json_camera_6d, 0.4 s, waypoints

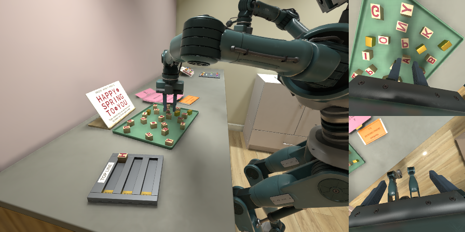R 333 -334 859, -3 90 43, 64 -32 70, 110. L -21 -34 725, -3 90 43, 99 8 -9, 29. Base. Camera 338, 3 -90 -43
{"right": {"position": [0.333, -0.334, 0.859], "rotation": [-0.767, -0.299, 0.568, 0.641, -0.315, 0.700], "gripper": 0.110}, "left": {"position": [-0.021, -0.034, 0.725], "rotation": [0.117, -0.429, 0.896, 0.993, 0.081, -0.090], "gripper": 0.029}, "base": [0.000, 0.000, 0.000]}

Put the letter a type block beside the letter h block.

{"right": {"position": [0.333, -0.334, 0.859], "rotation": [-0.767, -0.299, 0.568, 0.641, -0.315, 0.700], "gripper": 0.110}, "left": {"position": [-0.023, -0.025, 0.722], "rotation": [0.137, -0.428, 0.894, 0.990, 0.090, -0.109], "gripper": 0.030}, "base": [0.000, 0.000, 0.000]}
